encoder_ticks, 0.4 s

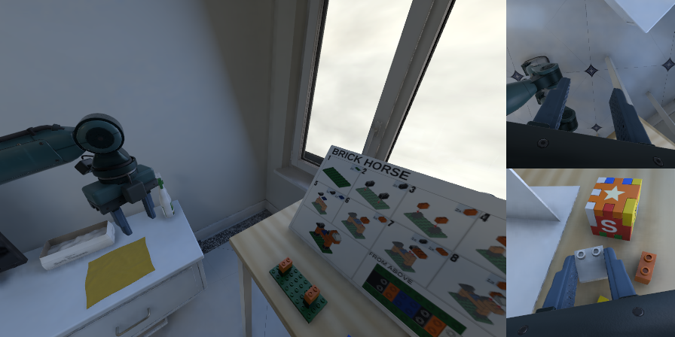R joints 64 67 -71 64 -42 63 -81, 557 -403 39, 41 70 -58, 86 -51 -1, 31. L joints 103 64 -88 115 101 -101 -64, 397 282 153, 0 0 -100, 90 -43 0, 46. Torso joints 232. Base. Camera 120 4 447, 88 4 -48, 4 -100 0
2773,2807,1241,2771,1568,2769,1123,31,3223,2779,1050,3351,3202,903,1318,46,232,0,0,2048

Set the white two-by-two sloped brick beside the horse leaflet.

2866,2877,1273,2759,1524,2873,1211,0,3223,2779,1050,3351,3201,903,1318,46,232,0,0,2048
